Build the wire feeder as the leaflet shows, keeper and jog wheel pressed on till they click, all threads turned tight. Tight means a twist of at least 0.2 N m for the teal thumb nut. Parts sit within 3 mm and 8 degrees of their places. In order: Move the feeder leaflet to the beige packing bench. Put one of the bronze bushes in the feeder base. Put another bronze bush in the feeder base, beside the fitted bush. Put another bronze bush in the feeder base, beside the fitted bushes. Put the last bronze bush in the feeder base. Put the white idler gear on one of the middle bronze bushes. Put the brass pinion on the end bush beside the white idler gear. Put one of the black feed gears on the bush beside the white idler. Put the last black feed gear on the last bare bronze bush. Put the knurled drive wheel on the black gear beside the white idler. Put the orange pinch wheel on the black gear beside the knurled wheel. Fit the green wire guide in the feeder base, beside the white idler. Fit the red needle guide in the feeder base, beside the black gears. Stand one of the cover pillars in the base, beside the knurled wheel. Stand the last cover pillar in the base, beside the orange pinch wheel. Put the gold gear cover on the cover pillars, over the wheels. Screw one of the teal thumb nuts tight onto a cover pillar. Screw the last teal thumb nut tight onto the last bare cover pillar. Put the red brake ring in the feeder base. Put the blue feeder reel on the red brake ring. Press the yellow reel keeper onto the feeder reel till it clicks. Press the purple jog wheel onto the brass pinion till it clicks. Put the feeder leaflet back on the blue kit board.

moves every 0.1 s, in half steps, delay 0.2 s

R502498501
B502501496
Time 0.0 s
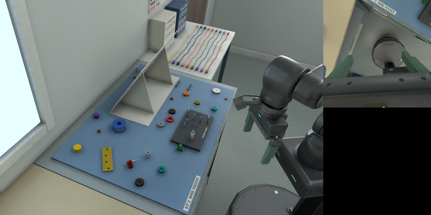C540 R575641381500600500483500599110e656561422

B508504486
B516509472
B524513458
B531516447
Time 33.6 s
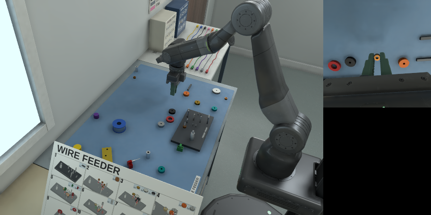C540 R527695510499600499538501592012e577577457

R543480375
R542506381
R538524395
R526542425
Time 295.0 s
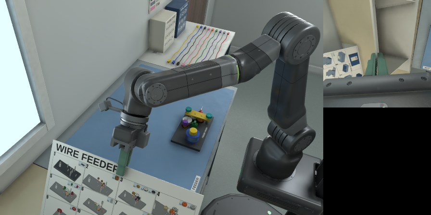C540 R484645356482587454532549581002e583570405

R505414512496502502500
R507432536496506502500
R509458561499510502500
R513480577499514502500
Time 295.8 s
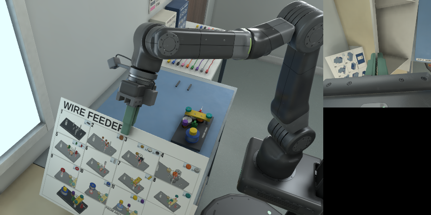C540 R486624372477587456540550577002e592565413

R513496581497520501500
R513496581500522500500
R512496579500524500500
R513498577500524500500
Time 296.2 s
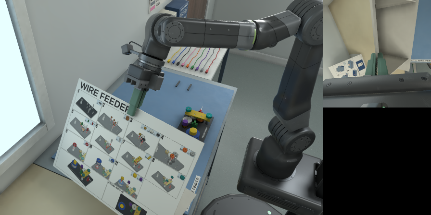C540 R489624389471586459551550570002e599563418

R513498577500524500500
R511496576499524502500
R513496577499524502500
R513496577500524500500
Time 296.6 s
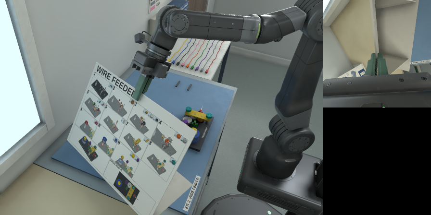C540 R490624406464587466563550560002e604561421

R512498574500524500500
R510498573499526502500
R511496576499526502500
R511496576499526502500
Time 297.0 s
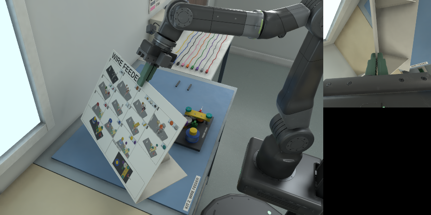C540 R493624423458587473573550547002e608560424

R512498574500526500500
R514498575500524500500
R512498574499524502500
R511498576499526502500
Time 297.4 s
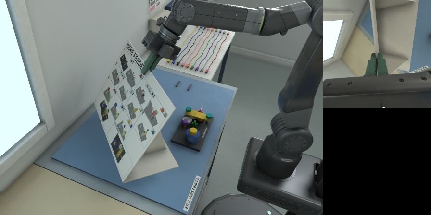C540 R495624441453587483582550530002e611560426

R512496574500526500500
R514496575500524500500
R513496577501524503500
R513498577501524503500
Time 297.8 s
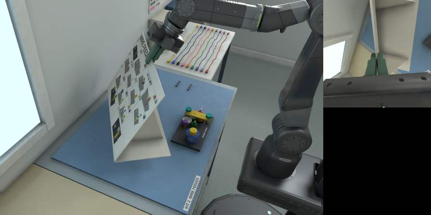C540 R497624457451587492586550513002e611560428

R513498577500524500500
R513498577500524500500
R515496578501524503500
R515496578501522503500
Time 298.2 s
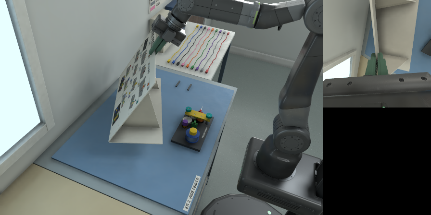C540 R499624472450587500587550499002e610560429

R515496578500520500500
R514498580500520500500
R515496581502520501500
R515498581501518503500
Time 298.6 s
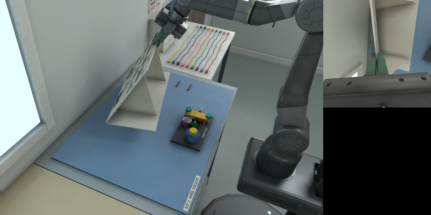C540 R502624490451587508586549485002e607561433

R515498581501518503500
R515510578502516501500
R512524567502512501500
R509548540
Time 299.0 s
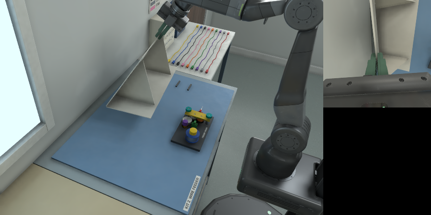C540 R505624508452587515582550473002e602562438

R505564515500502500500
R504562500
R502550497
R502534497
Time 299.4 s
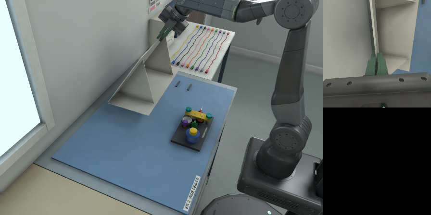C540 R506634518453587518581550468002e599564443

R501522498
hold
R503500499
R504496498501500503500
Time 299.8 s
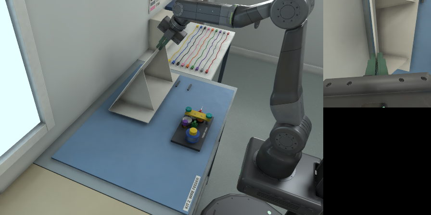C540 R506643518454587518581550468002e597565445

hold
hold
hold
hold
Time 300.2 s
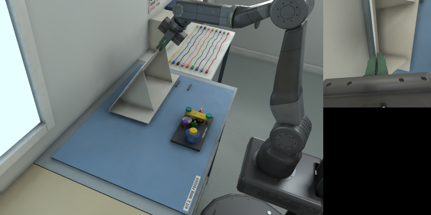C540 R506643518453587518581550468002e597565444

R500496496
R500498496
R500498496
hold
hold
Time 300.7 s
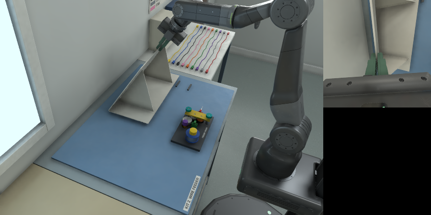C540 R506644517453587518581550468002e597565444

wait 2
R501500498
R501502498
R501504498
R504506498
